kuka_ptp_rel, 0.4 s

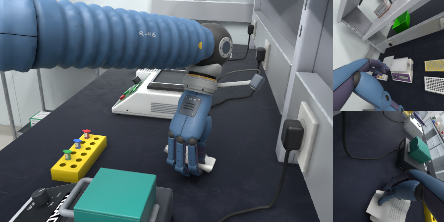R joints 97 79 -104 84 84 -102 161, 600 -784 24, 23 10 -97, -88 -39 -25, 10, tips 16 29 144, 23 54 142, 6 54 142, -10 54 137. L joints 85 4 -46 78 35 -107 47, 842 -84 375, 0 0 -100, -100 0 0, 116, tips 15 27 139, 23 -111 142, 6 -111 142, -10 -112 137. Torso joints 349. Camera 239 -1185 373, 52 75 -40, 83 -56 2

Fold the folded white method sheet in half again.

R: PTP_REL {A1 -0.26, A2 -1.91, A3 -0.60, A4 -1.48, A5 -1.17, A6 -3.66, A7 0.16}
R: GRIP(47.3)
R: SET_thumb({thumb_x -0.6, thumb_y -17.2, thumb_z -0.5})
R: SET_index({index_x 0.0, index_y 11.2, index_z 0.9})
R: SET_middle({middle_x 0.0, middle_y 11.2, middle_z 0.0})
R: SET_ring({ring_x 0.0, ring_y 12.7, ring_z 0.0})
L: PTP_REL {A1 0.01, A2 -0.03, A3 0.00, A4 0.06, A5 -0.01, A6 -0.05, A7 0.03}
